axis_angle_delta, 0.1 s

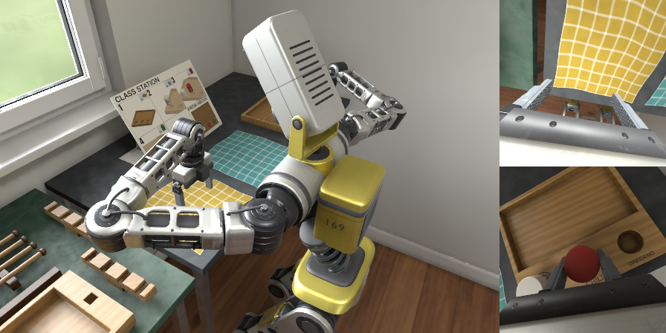R 316 -664 964, 52 -13 -85, -25 -97 0, 52. L 320 119 1005, 0 0 -100, 0 -100 0, 110. Base. Camera -200 670 1660, 42 -68 -60, -85 -53 0

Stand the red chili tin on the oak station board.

right position: -0.1 0.0 -0.2; gripper: 3.3
left position: 0.0 0.0 0.0
base: 0.0 0.0 0.0
